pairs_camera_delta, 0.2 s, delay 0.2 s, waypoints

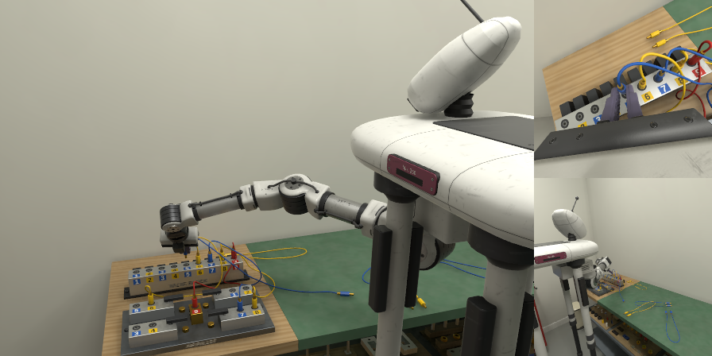R -268 233 1479, 1 53 85, 100 -2 1, 13. Base. Camera 774, -2 -96 -29

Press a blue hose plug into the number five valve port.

position x=+0 y=+3 z=+1 rotation rx=-0.1 ry=-0.2 rz=+0.0 grip=-13 | base forward=+0 left=+0 turn_left=+0.0
